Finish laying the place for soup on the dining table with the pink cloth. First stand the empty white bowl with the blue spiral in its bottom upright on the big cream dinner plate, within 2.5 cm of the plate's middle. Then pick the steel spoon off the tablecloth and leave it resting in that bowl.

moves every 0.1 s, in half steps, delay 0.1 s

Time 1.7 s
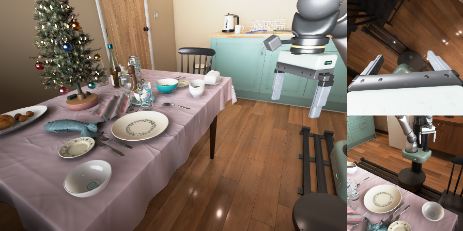C529 R570560352496600495477504597110e639517420

B500564500
B500561500
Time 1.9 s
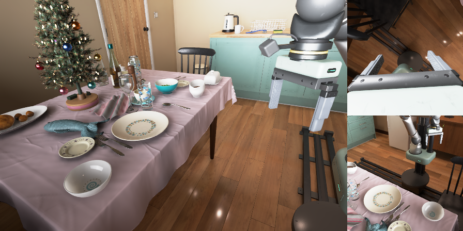C529 R563560339496600495477504597110e632517407

B501557500
B501552501
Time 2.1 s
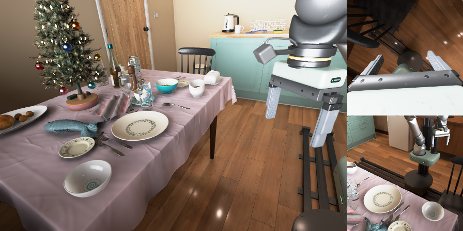C529 R556560328496600495477504597110e624517395

B499546501
B500539500
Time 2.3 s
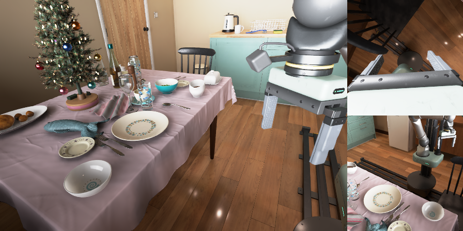C529 R550560318496600495477504597110e618517385

B501533500
B500525500
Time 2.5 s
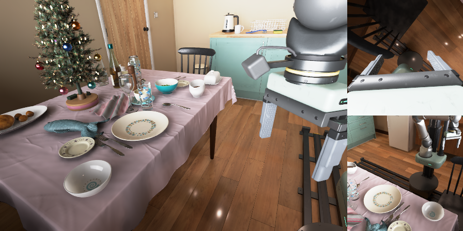C529 R545560311496600495477504597110e613517377

B500517500
B500509500
